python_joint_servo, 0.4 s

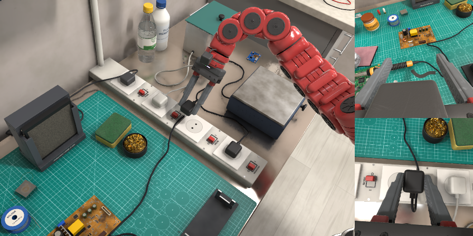R joints 30 14 27 18 -96 38 -72, 513 -459 98, 42 40 -82, 69 -73 0, 35. L joints 0 11 11 25 62 -30 -35, 681 13 168, 48 -66 -58, -82 -56 -4, 80. Torso joints 603. Camera 685 89 750, -16 -61 -78, -99 12 11
right.servo_j([0.525, 0.236, 0.472, 0.317, -1.678, 0.658, -1.256])
right.gripper.move(0.035)
left.servo_j([-0.008, 0.192, 0.186, 0.444, 1.082, -0.524, -0.614])
left.gripper.move(0.080)
torso.move(0.603)

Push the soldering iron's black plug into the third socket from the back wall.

right.servo_j([0.579, 0.201, 0.486, 0.362, -1.574, 0.647, -1.175])
right.gripper.move(0.025)
